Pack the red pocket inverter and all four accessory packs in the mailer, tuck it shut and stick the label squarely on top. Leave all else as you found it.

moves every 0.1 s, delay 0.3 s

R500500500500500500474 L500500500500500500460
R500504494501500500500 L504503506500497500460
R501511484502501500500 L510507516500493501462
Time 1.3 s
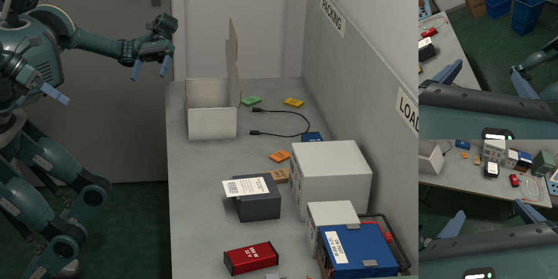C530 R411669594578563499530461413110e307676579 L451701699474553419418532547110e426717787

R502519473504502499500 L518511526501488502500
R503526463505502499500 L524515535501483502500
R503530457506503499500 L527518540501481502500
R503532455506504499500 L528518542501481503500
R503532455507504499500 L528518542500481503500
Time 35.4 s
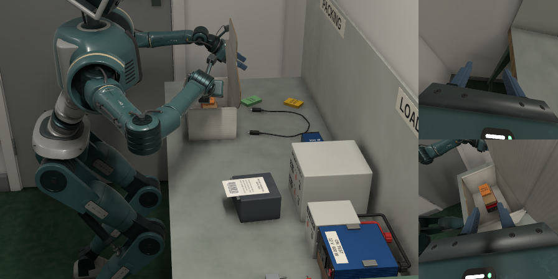C530 R500709685512556582599500486040e458683574 L536744828582557507507502400068e416720825

L498503506499495500500
L499501502500498500500
hold
hold
hold
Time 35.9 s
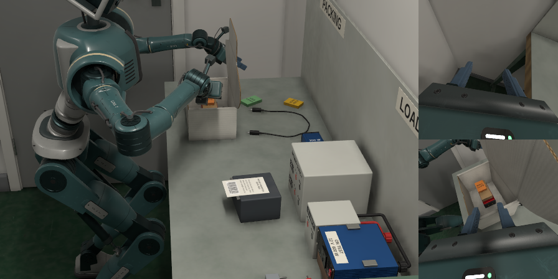C530 R500708682514557581599500483040e455682573 L535747834580557519523500403068e416724822

R500496500e500495500 L500496500e500495500
R500488500e500487500 L500489500e500487501
R500480500e500481500 L500481500e500481501
R500475500e500479500 L500475500e501478501
R500474500e500478500 L500473500e501477501
R500478500e500479500 L500477500e501478500
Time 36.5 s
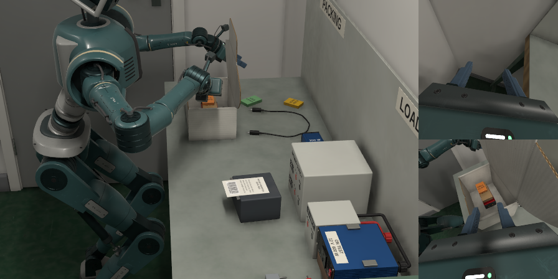C530 R500703682514557581599500483040e455678573 L535743833580557519523500403068e416720823

R500479500e500478500 L500479500e500478500
R500479500e500478500 L500480500e500478500
R500478500e500478500 L500478500e500478500
R500480500e500479500 L500480500e500479500
R500484500e500480500 L500484500e500481499
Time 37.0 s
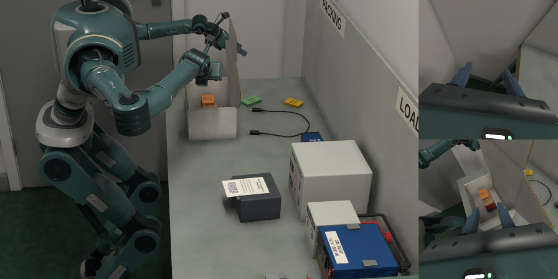C530 R500690682514557581599500483040e455666573 L535729833580557519523500403068e416707823

R500492500e499487500 L500492500e500488498
R500498500
hold
hold
hold
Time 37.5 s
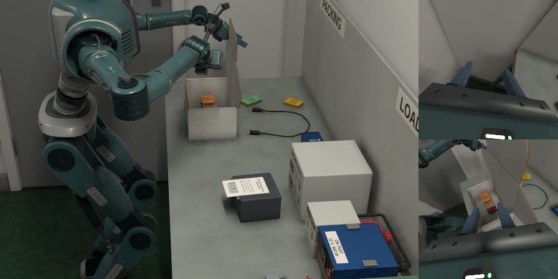C530 R500684682514557581599500483040e455658573 L535723833580557519523500403068e416700822

hold
B498502496
B496505488
B493510477
B491515466
B488519456
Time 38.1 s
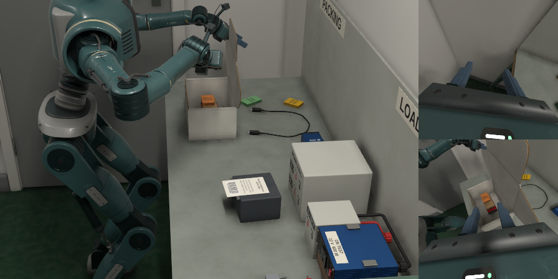C530 R499684682515557581598500482040e452658573 L535723833580557518522500402068e417700823

B486523447
B484527439
B482531432
B481533426
B480534422
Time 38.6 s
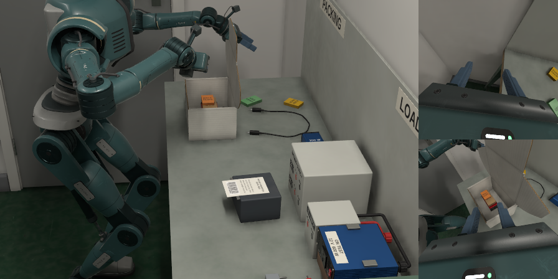C530 R491684677525557578595500469040e431658575 L546723822582557508509500400068e427700828

B479535420
B479536419
B480535421
B481534424
B481533427
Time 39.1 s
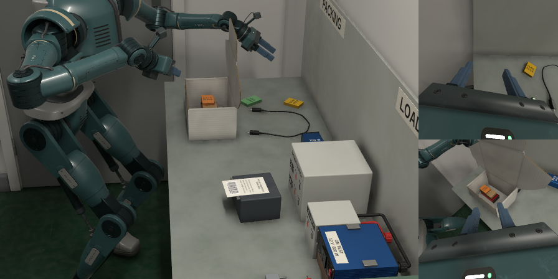C530 R468684672548557567581500442040e376658595 L565723793580557482478500402068e457700835

B482530433
B484526440
B486523447
B489519456
B491514467
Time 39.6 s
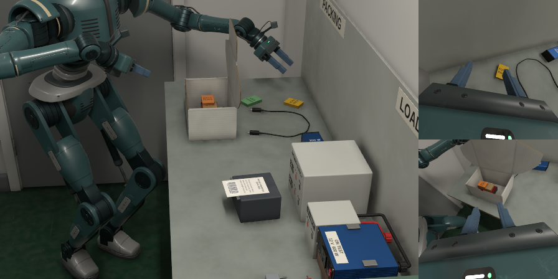C530 R448684673564557551563500422040e340658623 L575723764572557462453500412068e480700833

B494509478
B497505488
hold
hold
hold
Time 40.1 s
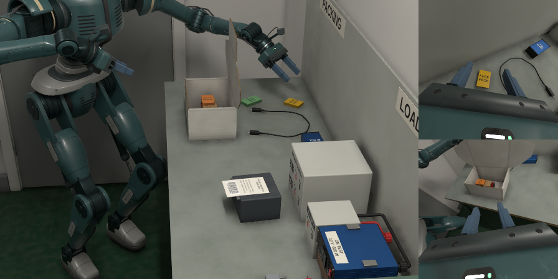C530 R439684675570557542552500415040e327658637 L576723749567557452442500419068e490700830

hold
hold
L501511500500500500497
L502523499500500500496
L503535499500500500497
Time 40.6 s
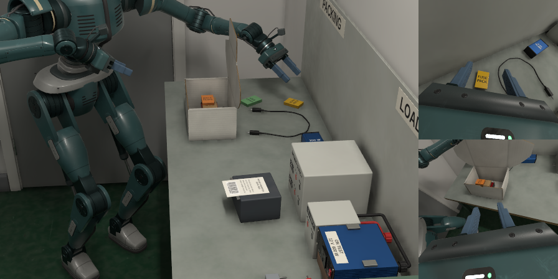C530 R439684675570557542552500414040e327658637 L576723748567557452442500419068e490700830

L504540499
L504539498500500500497
L504531497
L504523497500500500497
L504517497
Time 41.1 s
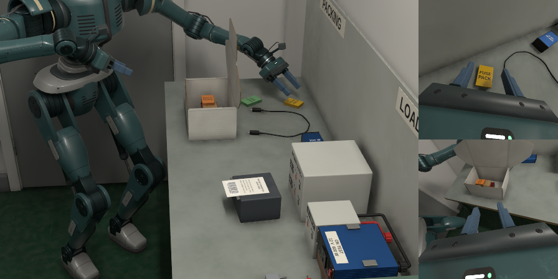C530 R439684675570557542552500414040e327658637 L578740748567557452441500419059e487707826

L502509498500500500497
hold
hold
L500500500500499501497
hold
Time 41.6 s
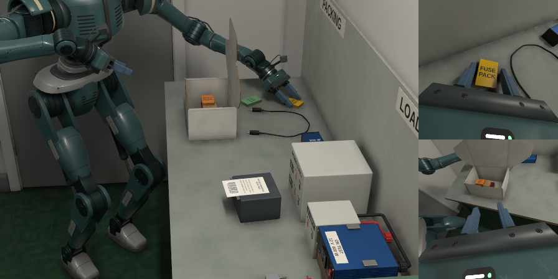C530 R439684675570557542552500414040e327658637 L580748747567557452441500419052e487709822

L500500500500500500497
hold
L500500500500500500497
hold
L500500500500500500497
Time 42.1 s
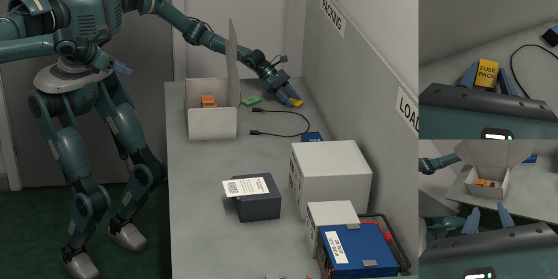C530 R439684675570557542552500414040e327658637 L580748747567557452442500419047e487710822

hold
L500500500500500500497
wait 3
L500498500
L499488501
L498477502
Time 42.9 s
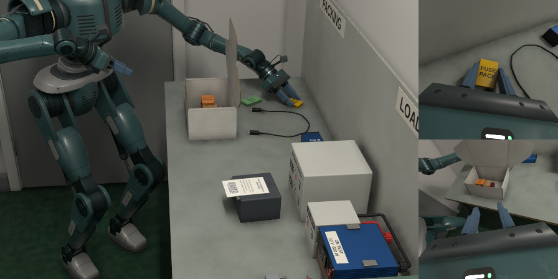C530 R439684675570557542552500414040e327658637 L580748747567557453442500418041e487710822

L498472502
L498475502
L499484502
hold
hold
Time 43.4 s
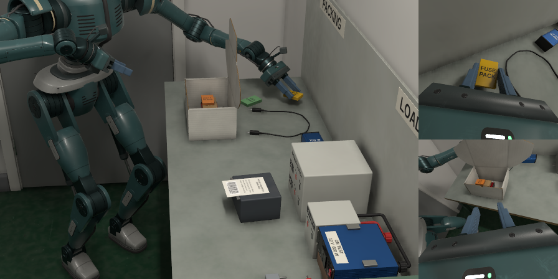C530 R439684675570557542552500414040e327658637 L579737748567557453442500419041e488706825

hold
L493490499500502500500
L485477500501504501500e504483515
L479463500502507502500
L476455498503509503500
L474450498503511504500
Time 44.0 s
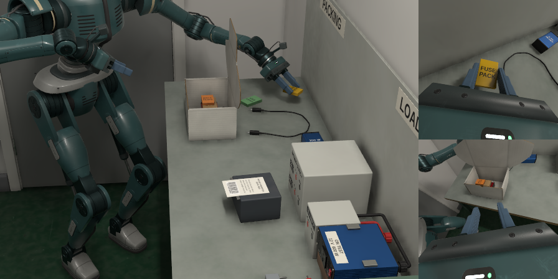C530 R439684675570557542552500414040e327658637 L576733747566558451440500420041e488703829

L474449499503513504500
L473449502503514504500
L471450505504514503500e501469515
L467453509504515503500e495489511
L464456513503515503500
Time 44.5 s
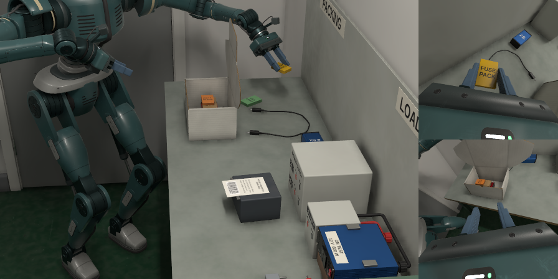C530 R439684675570557542552500414040e327658637 L564711747554563444428500431041e492687838

L460461516503515502500
L456465517503515502500
L452470516503516502500
L448475513503516502500
L444482507503517501500
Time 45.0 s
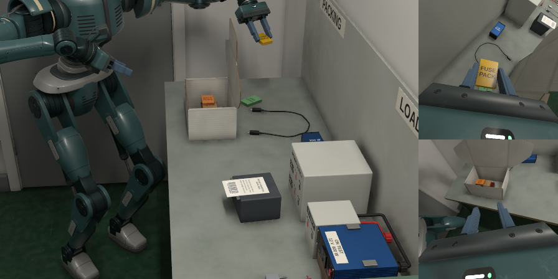C530 R439684675570557542552500414040e327658637 L543685752533570436411501455041e489682844

L443490499503518501500
L446502488502518501500
L451514477502517501500
L461526469500513501500
L472534466499509500500
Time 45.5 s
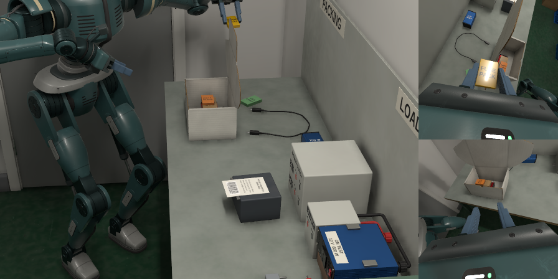C530 R439684675570557542552500414040e327658637 L515676756512574434401501483041e488686843

L483541465497504500500e500496502
L490545466496500500500e501495502
L496547470495497500500
L501548473495495500500
L503539479495494500500
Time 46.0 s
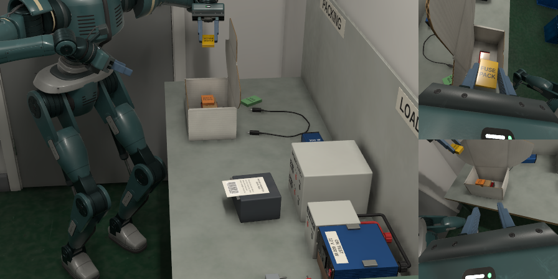C530 R439684675570557542552500414040e327658637 L499693739500574432400500500041e489684844

L503528486496495500500
L502515493
L501506497499499500500
hold
hold
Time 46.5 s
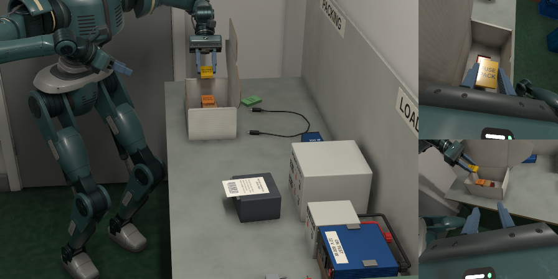C530 R439684675570557542552500414040e327658637 L499713728505569427400500493041e488690841

L500509499502500500500
L501520496505500500500
L501528494507500500500
L501532494507500501500
L500528497
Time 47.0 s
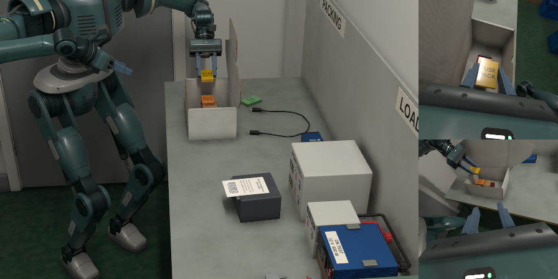C530 R439684675570557542552500414040e327658637 L499716728506570429400500492041e488692839

L500522499502500500500
L500517500
L500514500500500500515
L500509501
hold
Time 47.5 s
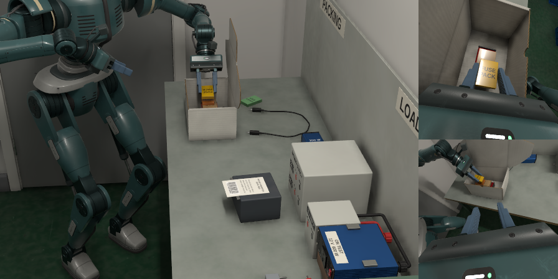C530 R439684675570557542552500414040e327658637 L499730726505575435400500492041e487698835

hold
hold
hold
L500488501
L500475503501500500500
L499462508504502500500
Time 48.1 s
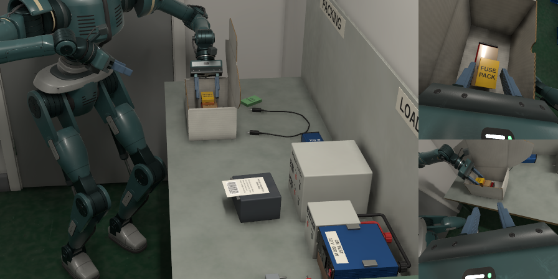C530 R439684675570557542552500414040e327658637 L499733726505575434400500492056e486699836

L497455514507505500500
L494452520509509500500
L491454523510513500512
L490457524508516500500
L490460525505518500500e502470509
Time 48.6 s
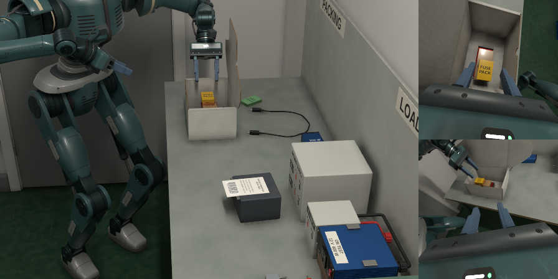C530 R439684675570557542552500414040e327658637 L498713732501581441400500499056e494686837

L493462526502519500500e496488509
L498464526499518501500e494508504
L509465527496517502500e494521499
L520466528493516503500
L532474526492512504500
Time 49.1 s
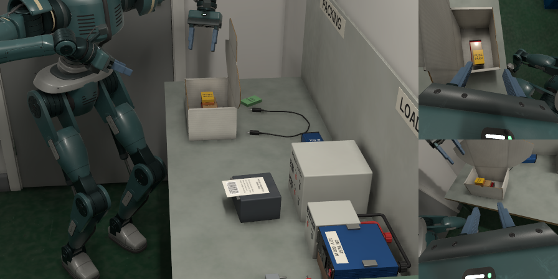C530 R439684675570557542552500414040e327658637 L494691745484585450405500530068e495676840

L542483524492508504500
L548494520493505504500
L550505517494504504500e502489503
L548519513496505503500e503480506
L544530509497507502500e507477502
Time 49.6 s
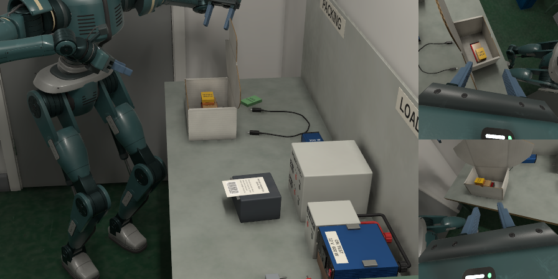C530 R439684675570557542552500414040e327658637 L511679758469576444412500548068e494682839

L537538504498509501500e510485494
L532543500498510501500e513506481
L526548496498511501500
L521551491499512501500e515526464
L517552488499513501500e514520463
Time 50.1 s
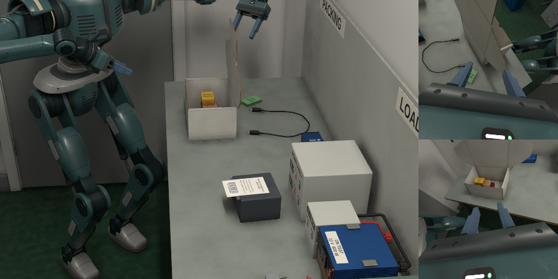C530 R439684675570557542552500414040e327658637 L532694762457571444420500561068e498676836

L514549486499514501500e514512462
L510540488499511500500e512509467
L507528490499508500500
L504516495500504500500
hold
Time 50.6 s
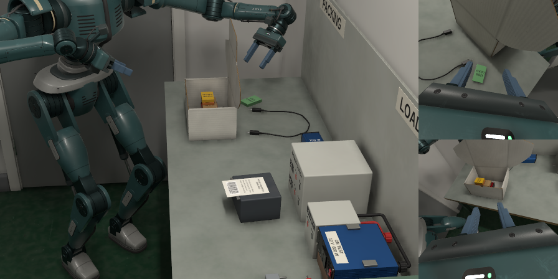C530 R439684675570557542552500414040e327658637 L541719757444568453436500577068e506685817

hold
hold
L498511498500500500497
L496524495500500500496
L493538493500500500497
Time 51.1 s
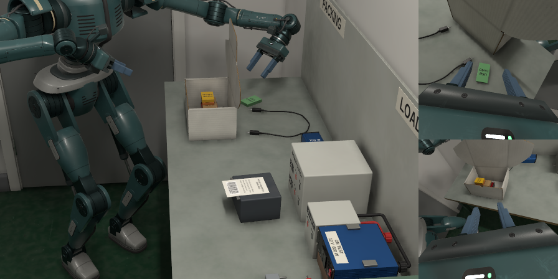C530 R439684675570557542552500414040e327658637 L542723756442568455439500579068e507687813

L493543492
L493541493500500500497
L494533495
L496525497500500500497
L497519497
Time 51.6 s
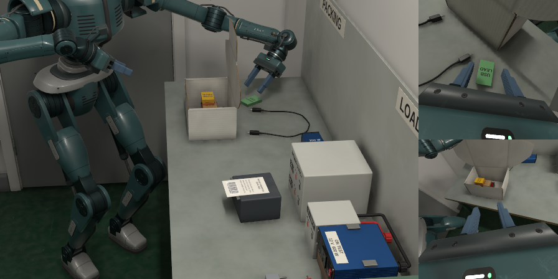C530 R439684675570557542552500414040e327658637 L539741752442568455439500579059e505693809

L498510498500500500497
hold
L499504500501500500497
hold
L499504500501500500497
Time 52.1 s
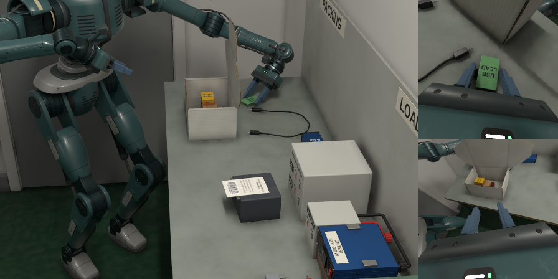C530 R439684675570557542552500414040e327658637 L538748751442568455439501579052e504696807

hold
L498504500501500500497
hold
L498504500501500500497
hold
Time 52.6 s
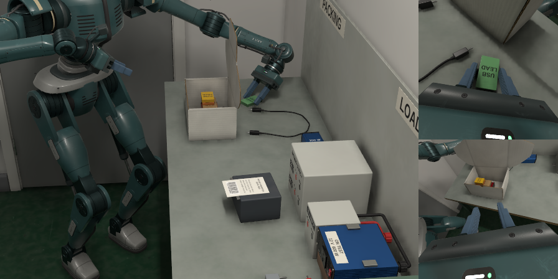C530 R439684675570557542552500414040e327658637 L538748751442568455439501579046e504696807

L499504500501500500497
hold
L499504500500500500497
hold
hold
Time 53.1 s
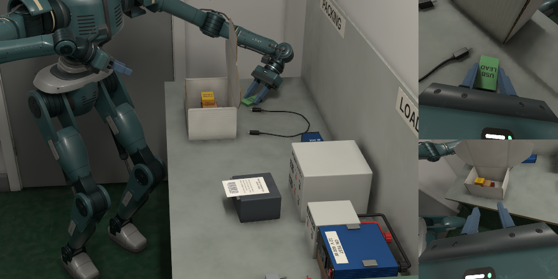C530 R439684675570557542552500414040e327658637 L538748751442568455439501579041e504696807

L499504500501500500500
L499497500
L500485501
L502474502
L503471502
L502478501
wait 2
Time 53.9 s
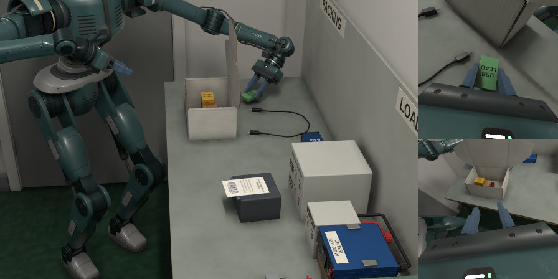C530 R439684675570557542552500414040e327658637 L539740752442569456439500579041e504693811

L500500500
hold
L499494503
L496485509499501501500
L494473516
L493462521499500502500
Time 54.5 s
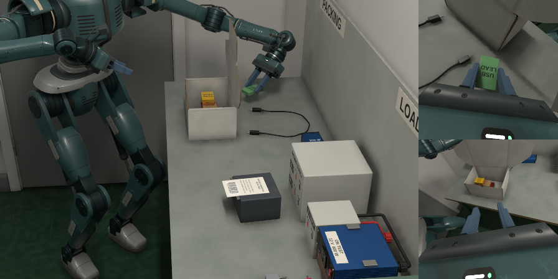C530 R439684675570557542552500414040e327658637 L539737752442568456439500579041e505692812

L492455523499498501500
L492453524500496501500
L492451523501494500500
L493451520501492499500
L494450516501490498500
